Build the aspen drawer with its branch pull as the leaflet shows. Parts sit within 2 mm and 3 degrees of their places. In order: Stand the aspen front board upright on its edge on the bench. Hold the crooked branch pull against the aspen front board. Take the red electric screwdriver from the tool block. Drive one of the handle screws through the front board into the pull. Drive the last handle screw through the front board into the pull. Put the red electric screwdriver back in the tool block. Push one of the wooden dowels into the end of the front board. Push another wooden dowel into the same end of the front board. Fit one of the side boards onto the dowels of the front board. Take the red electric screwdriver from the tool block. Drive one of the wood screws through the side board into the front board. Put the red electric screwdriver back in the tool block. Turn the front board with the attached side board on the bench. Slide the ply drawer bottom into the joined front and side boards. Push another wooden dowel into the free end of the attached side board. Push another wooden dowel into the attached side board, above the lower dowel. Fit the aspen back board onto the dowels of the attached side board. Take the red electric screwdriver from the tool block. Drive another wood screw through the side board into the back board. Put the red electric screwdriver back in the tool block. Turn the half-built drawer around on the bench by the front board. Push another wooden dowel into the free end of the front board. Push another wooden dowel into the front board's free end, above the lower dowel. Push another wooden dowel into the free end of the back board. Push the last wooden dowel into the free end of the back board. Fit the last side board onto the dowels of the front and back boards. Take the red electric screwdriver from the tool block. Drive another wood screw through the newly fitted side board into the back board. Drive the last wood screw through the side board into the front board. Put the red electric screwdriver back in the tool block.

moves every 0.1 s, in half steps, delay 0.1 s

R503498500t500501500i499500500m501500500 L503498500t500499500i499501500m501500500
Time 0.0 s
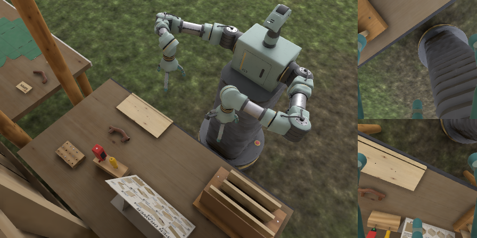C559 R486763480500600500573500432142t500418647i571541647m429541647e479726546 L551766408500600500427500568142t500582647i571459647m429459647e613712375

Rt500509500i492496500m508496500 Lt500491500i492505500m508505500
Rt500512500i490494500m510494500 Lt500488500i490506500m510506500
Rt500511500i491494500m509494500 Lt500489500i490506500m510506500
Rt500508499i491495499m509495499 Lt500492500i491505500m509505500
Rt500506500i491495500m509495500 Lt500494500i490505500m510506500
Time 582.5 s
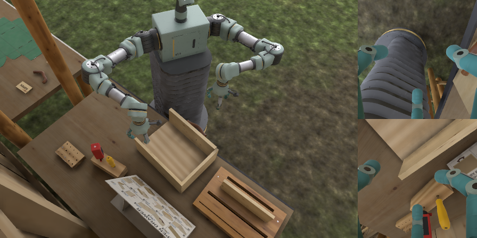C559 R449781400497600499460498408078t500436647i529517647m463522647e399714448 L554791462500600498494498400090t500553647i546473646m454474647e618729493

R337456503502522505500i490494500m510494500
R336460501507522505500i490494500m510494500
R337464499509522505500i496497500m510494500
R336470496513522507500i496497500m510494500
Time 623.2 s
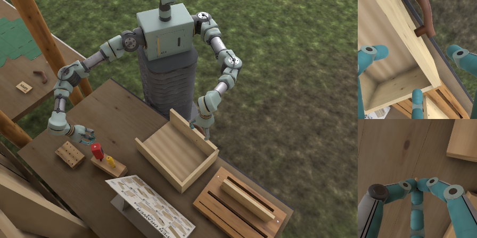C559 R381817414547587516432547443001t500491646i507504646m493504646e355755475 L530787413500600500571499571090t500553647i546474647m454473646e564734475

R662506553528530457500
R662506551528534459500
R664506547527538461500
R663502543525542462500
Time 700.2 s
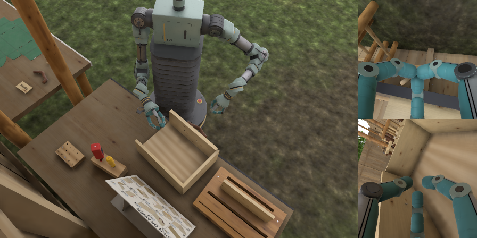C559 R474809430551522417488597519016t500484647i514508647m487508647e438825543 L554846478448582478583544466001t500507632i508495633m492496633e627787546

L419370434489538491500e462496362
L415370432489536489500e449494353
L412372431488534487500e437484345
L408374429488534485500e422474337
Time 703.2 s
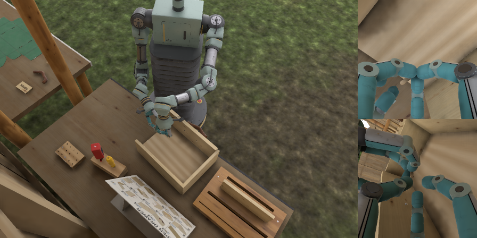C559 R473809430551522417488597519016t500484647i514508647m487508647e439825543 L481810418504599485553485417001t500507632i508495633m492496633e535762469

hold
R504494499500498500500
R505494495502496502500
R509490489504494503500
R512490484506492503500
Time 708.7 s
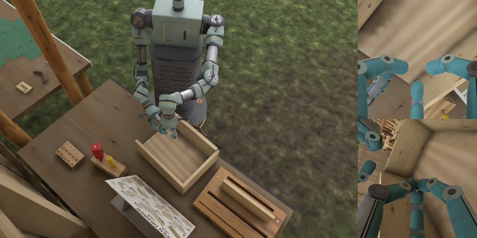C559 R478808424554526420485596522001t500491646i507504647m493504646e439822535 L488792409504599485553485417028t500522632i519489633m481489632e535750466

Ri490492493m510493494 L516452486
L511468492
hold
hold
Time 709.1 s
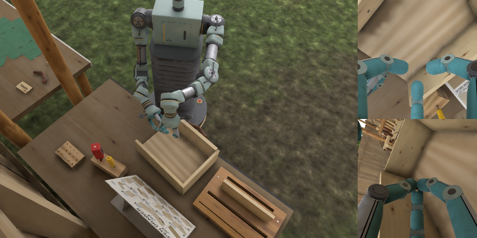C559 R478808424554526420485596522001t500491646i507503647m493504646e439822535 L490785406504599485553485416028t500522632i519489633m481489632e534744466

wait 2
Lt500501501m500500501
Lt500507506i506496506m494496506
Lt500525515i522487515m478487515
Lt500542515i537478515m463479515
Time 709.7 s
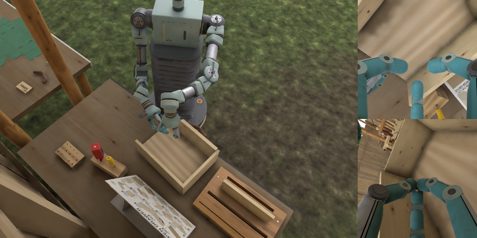C559 R478808424554526420485596522001t500491646i507503647m493504646e439822535 L490785406504599485553485416035t500526636i522487636m478487636e534743466

Lt500550508i544475508m456475508
Lt500538500i534481500m466481500
hold
hold
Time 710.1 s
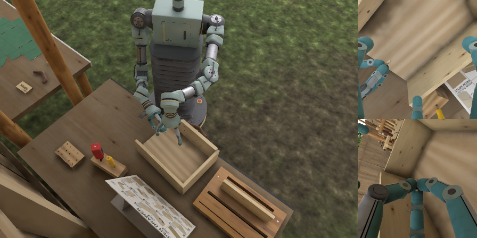C559 R478808424554526420485596522001t500491646i507503647m493504646e439822535 L490785406504599485553485417139t500578648i567461648m433461648e534743466

hold
R496500513492502497500e486504516 L510498503500492500500t500495500i496502500m504502500
R493502525483504494500e487514540 L521500503500480502500t500483500i489506500m511506500
R487506552468504490500e486526580 L539504503503462504500t500486500
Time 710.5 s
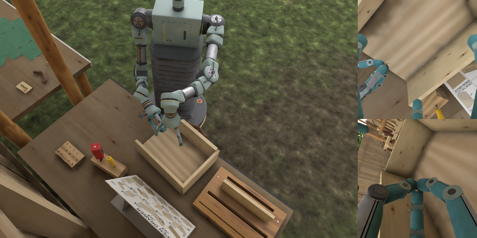C559 R477808425554525420486597520001t500491646i507503647m493504646e439822535 L491785406505599485554485417142t500579647i569461647m431461647e534743466

R484508579458502485500 L553508503503446506500t500490500i490505500m510505500
R482510607457494481500 L567510503503434506500t500496500i490506500m510506500
R483508629463484483500 L575512502503426508500t500497500i490506500m510506500
R488504643482474488500 L577514502503422508500t500496500i490506500m510506500
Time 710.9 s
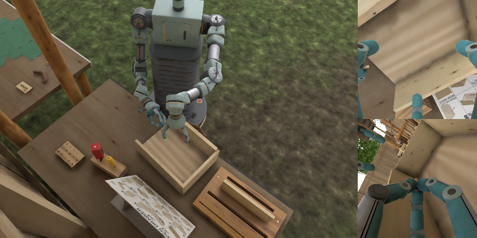C559 R475809436555505417493600501001t500491646i507503647m493504646e435826549 L498786406506599488574488434112t500565647i555468647m445468647e539744465

R497500646499468496500 L575514502503420508500t500494500i496502500m504502500
R509496630514470502500 L575514502503420508500t500493500i496502500m504502500
R518498605521474505500 L577514502503420508500t500492500i497502500m503502500
R524502563 L577514500503418508500t500498500i492505500m508505500
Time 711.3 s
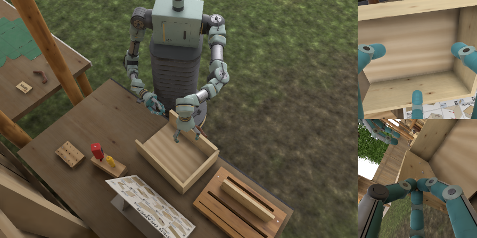C559 R475810457567502426496600499001t500491646i507503647m493504646e418825565 L509789406506599491595492469097t500558647i548472647m452472647e548745464

R526508529513490504500m509492494 L577514500503418508500t500481499i470517494m530517494
R523510505 L575514500503418508500t500498500i500500499m500500499
R519508493 L575512500503420508500t500496500i498501500m502501500
L573512501503420508500t500507500i515491502m485491502
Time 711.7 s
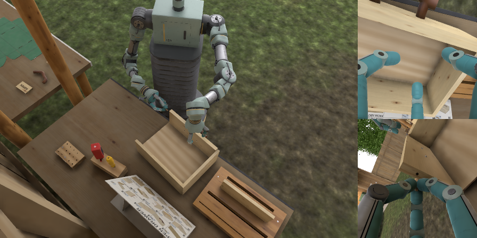C559 R479811462571509430494600506001t500491646i507503646m492503646e415824568 L520791405505600495599496511068t500548647i534480645m466480645e557746465

L573512501503420508500
Rt500509495i491493494m510493494 L570512499503422508500i507496500m493496500
L566512499503426508500
L556508499503438506500
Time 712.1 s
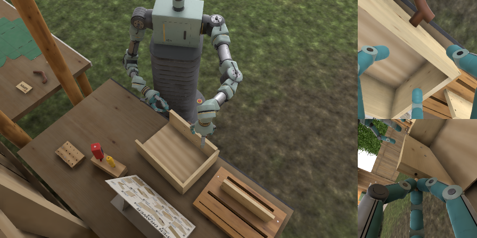C559 R480812461571509430493600506001t500491646i507503646m492503646e416825567 L531794405502600498587499550089t500553647i545474647m455474647e565746466

L542506501503452504500
L527502503502470502500
hold
hold
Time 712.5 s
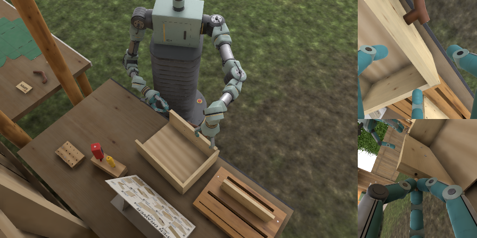C559 R480812461571509430493600506001t500491646i507503646m492503646e416825567 L537795405500600500572500570090t500553647i546473646m454473646e570746467

hold
hold
L496510499t500496500i496502500m504502500
L491526493498498500500t500488500i490506500m510506500
L489558491i490506500m511506500
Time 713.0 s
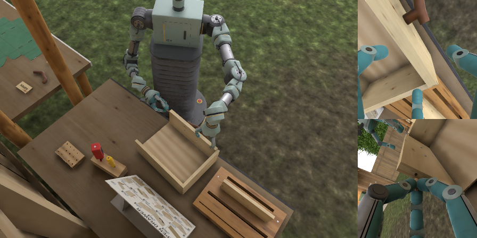C559 R480812461571509430493600506001t500491646i507503646m492503646e416825567 L538796405500600500571500571087t500551647i544474646m455474646e571746467

L489586491t500488500i490506500m510506500
L491610495t500488500i490506500m510506500
L494618499t500488500i490506500m510506500
L498610502t500487500i490506500m510506500
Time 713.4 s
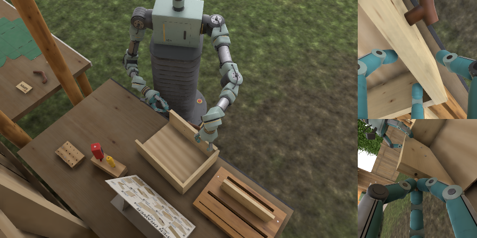C559 R480812461571509430493600506001t500491646i507503646m492503646e416825567 L536808403500600500570500571057t500535647i532481647m468481647e567752467

L499594504t500487500i490506500m510506500
L501570504t500487500i490506500m510506500
L501550504t500488500i490506500m510506500
L498534502t500498499i492505500m508505500
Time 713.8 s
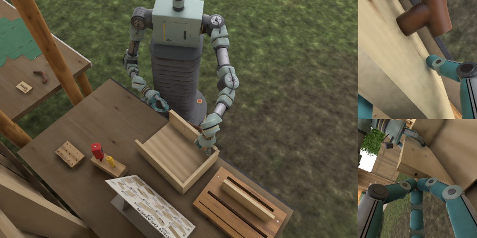C559 R480812461571509430493600506001t500491646i507503646m492503646e416825567 L536823403500600500570500571030t500522648i521488647m479488647e564760468

L498528502t500486492i485509491m515509491
L496526502t500469479i468519473m532520473
L499524504t500456463i460525452m540525452
L499526504t500455462i469524462m531524462
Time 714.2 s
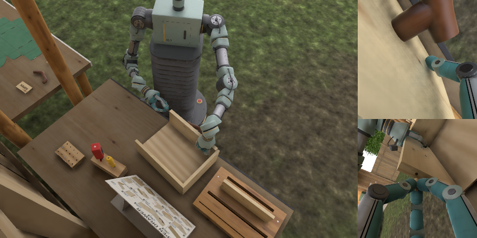C559 R480812461571509430493600506001t500491646i507503646m492503646e416825567 L536826403500600499570501571011t500520646i506491640m494492641e563762468

L499528504t500455464i467525460m533525459
L498528502i468525460
hold
hold
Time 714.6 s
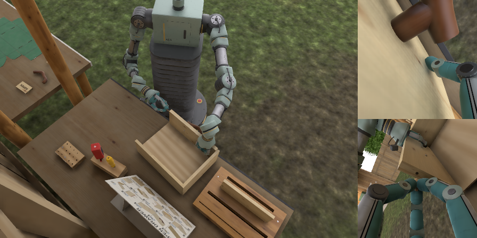C559 R480812461571509430493600506001t500491646i507503646m492503646e416825566 L536826403500600500570500571010t500520646i505491640m495491640e561762468

hold
hold
L499530504
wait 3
R502500498
R503500496
R505500491
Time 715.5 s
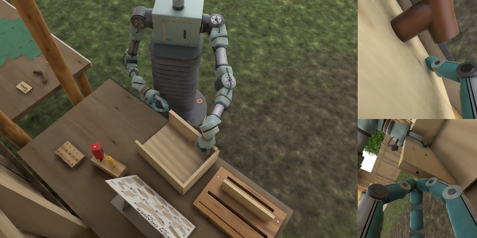C559 R480812461571509430493600506001t500491646i507503646m492503646e416825566 L536826402500600499570500571010t500520646i505492640m495492640e561762468

R506500487
R506500485
R508500487
R508500487
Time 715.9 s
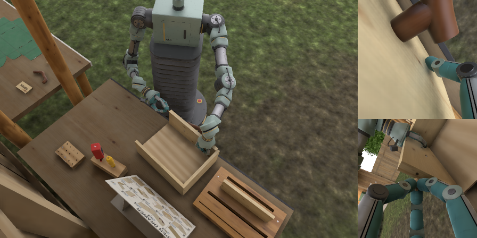C559 R480812460571509430493600506001t500491646i507503646m492503646e417825565 L536826402500600499570500571010t500520646i505492640m495492640e560762468

hold
R505500491
hold
R503500496
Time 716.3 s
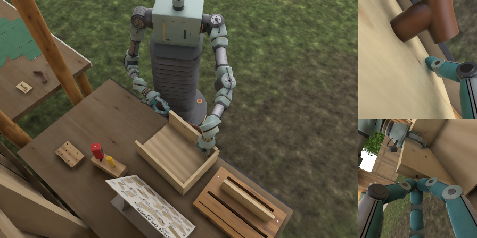C559 R481812459571509430493600506001t500491646i507503646m492503646e418825563 L536826402500600499570500571010t500520646i505492640m495492640e560762468

hold
hold
hold
hold
Rt499510495i492493494m510494493
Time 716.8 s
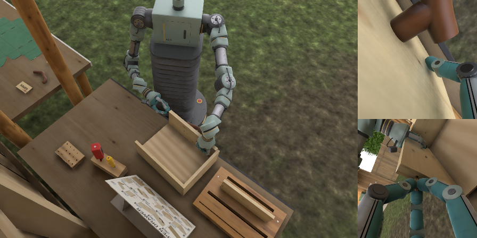C559 R481812458571509430493600506001t500491646i507503646m492503646e418825563 L536826402500600499570500571010t500520646i505491640m495492640e560761468

hold
R502500498
hold
hold
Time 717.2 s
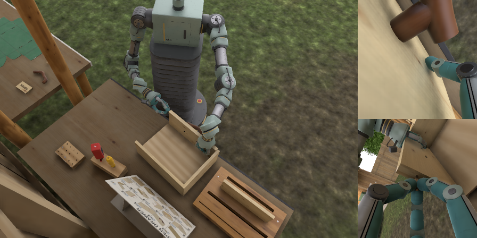C559 R482812458571509430493600506001t500491646i507503646m493504646e418825563 L536826402500600499570500571010t500520646i504491640m495492640e560761468

R500500498
R500500498
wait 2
R500500498
hold
R497498496
R497498494
hold
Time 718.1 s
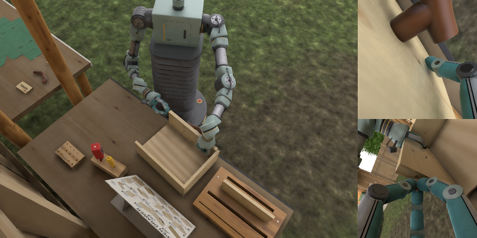C559 R481812458571509430493600506001t500491646i507503646m493504646e418825563 L536826402500600499570500572010t500520646i504491640m495492640e560761468

R501498494t499510495m509493495
R503498494
R505498493
R507500493
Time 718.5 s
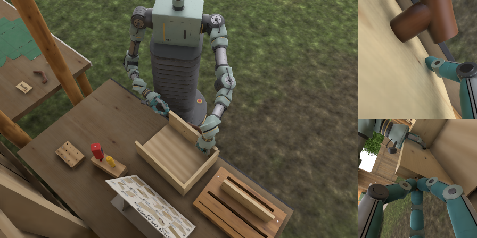C559 R481812457571509430493600506001t500491646i507503646m493504646e418825562 L536826402500600499570500572010t500520646i504491640m495492640e560761468

R507500493
R509500493
R509500491
R509500491
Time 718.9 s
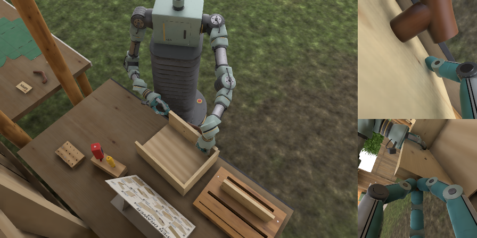C559 R482812456571509430493600506001t500491646i508503646m493504646e419825561 L536826402500600499570500572010t500520646i504491640m495492640e560761468

hold
R507500495
Ri491494495m509493494
hold
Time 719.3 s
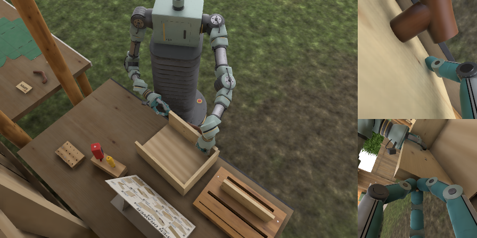C559 R482812455571509430493600506001t500491646i507503646m493504646e419825560 L536826402500600500570500572010t500520646i504491640m495491640e560761468

hold
R502500500
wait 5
Lm532525459
Li470524460
Rt499509495 Lm531525459
Rt500504498i495497498m504497498
Rt500499500i501500500m499500500
Rt500498500i501501500m499501500 Li469524460m532525459
Rt500497500i503501500m497501500
R502498498t500497500i503502500m497502500
Rt500497500m497502500
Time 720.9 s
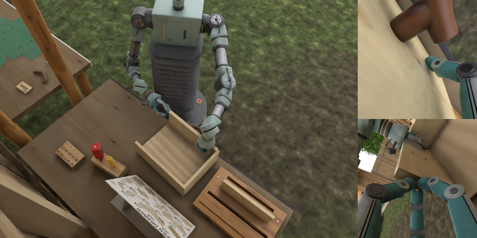C559 R483812455571509430493600506006t500488646i510505647m491505646e419825560 L536826402500600500570500572010t500520646i504491640m495491640e560761468

Rt500499500i503502500m497502500 Li468525460m533525459
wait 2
R500500500t500499500
R496500503t500499500
R493502507
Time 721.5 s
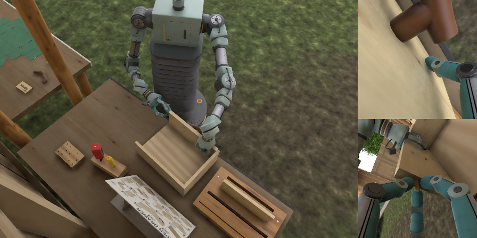C559 R483812455571509430493600506012t500486646i513507647m488507646e419825560 L536826402500600500570500571010t500520646i504491640m495492640e560761468

R487502512
R484504514
R484504514
R487504512
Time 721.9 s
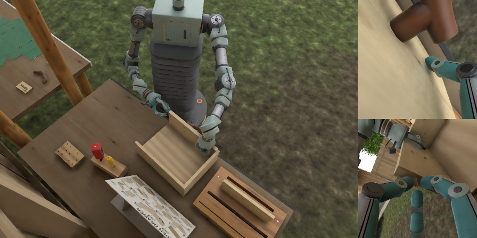C559 R481812457571509430493600506013t500485646i513507647m488507646e418825562 L536826402500600500570500571010t500520646i504491640m495492640e560761468

R491504509
hold
hold
hold
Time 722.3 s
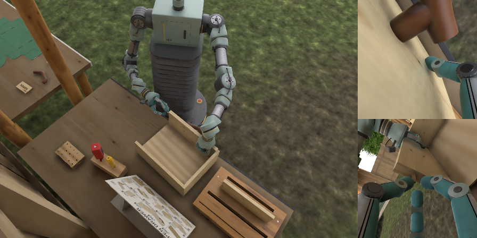C559 R480813458571509430493600506013t500485646i513507647m488507646e416825564 L536826402500600500570500571010t500520646i504491640m495491640e560761468

hold
Rt500512497i489495495m510494496
Rt500523489i480489486m519489486
Ri482490486m518490486
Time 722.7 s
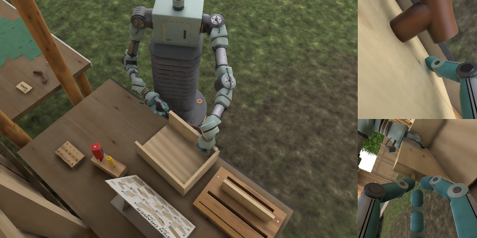C559 R479813458571509430493600506003t500491645i509505645m492505645e416824564 L536826402500600500570500571010t500520646i504491640m495492640e560761468

Ri487492488
Rt500514491
hold
Ri487491490
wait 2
R503498496
R511498491
R516498484
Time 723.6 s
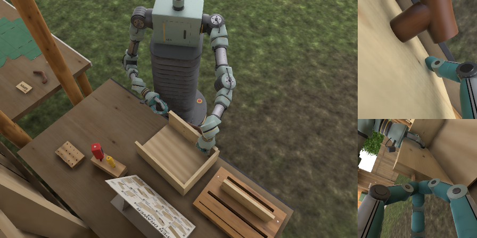C559 R479813458571509430493600506000t500496643i506505642m494505642e416824564 L536826402500600500570500571010t500520646i504491640m495491640e560761468

R522498481
R523498479
R525500479
R523500479
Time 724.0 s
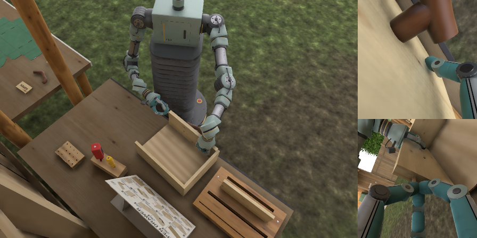C559 R481813457571509430493600506000t500497642i506506642m494506642e418825562 L536826402500600500570500572010t500520646i504491640m495491640e560761468

R520500483
R518502486500500500500t500516489
R516502486t500519487
R516502486
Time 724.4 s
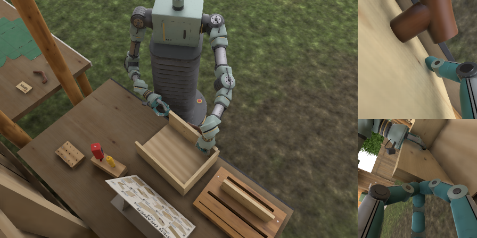C559 R483813455571508430494600505000t500497642i506506642m494506642e420825560 L536826402500600500570500571010t500520646i504491640m495491640e560761468

R516502486
R518504486
R518504484
R520506483
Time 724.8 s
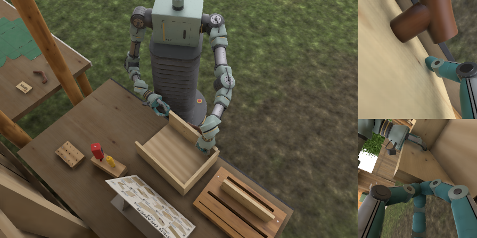C559 R483812454571508430494600505000t500499641i506508642m494508642e420825559 L536826402500600500570500571010t500520646i504491640m495491640e560761468

R520506483
hold
R520506483
hold
R522506483
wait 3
R507504495t500480508i507501504m493501504
R509508495t500476509i508501505m492501505
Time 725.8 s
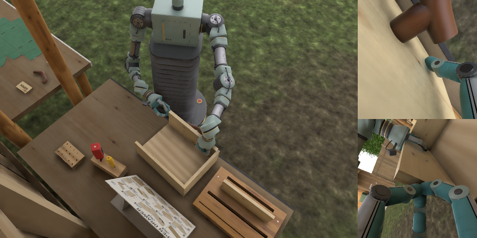C559 R484812454571508430494600505000t500501639i506509642m494509642e421825559 L536826402500600500570500571010t500520646i504491640m495491640e560761468

R502506502t500473509
R495502511t500473510i505500502m495500502
R484498520500498500500t500473510
R479496527500498502500t500483507
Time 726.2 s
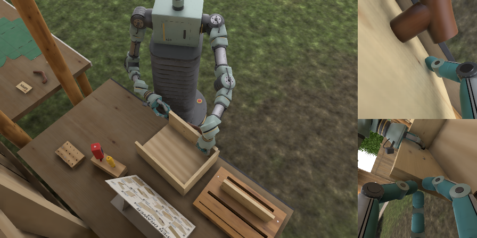C559 R483814455571509430493600506015t500487643i513509647m487509647e420825560 L536826402500600500570500571010t500520646i504491640m495491640e560761468

R473500528t500507499i500499500m500499500
R477500523t500514497
R486500514t500513497
hold
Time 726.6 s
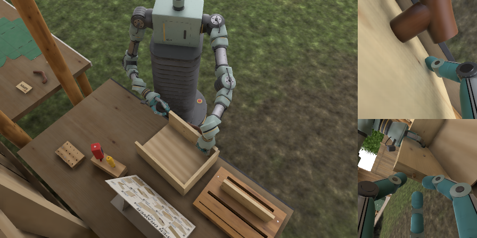C559 R480813458571509430493600506021t500477649i514508647m486508647e415824563 L536826402500600500570500571010t500520646i504491640m495491640e560761468

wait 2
R500498500
hold
R498498502
R493494507 L499526506
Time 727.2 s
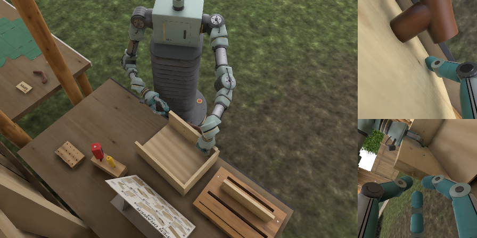C559 R479813460571509430493600506016t500484647i514508647m486508647e414824565 L536826402500600500570500571010t500520646i504491640m495491640e560761468

R487488512 L499520506
R489488511 L499514504
L500506502
L500502502
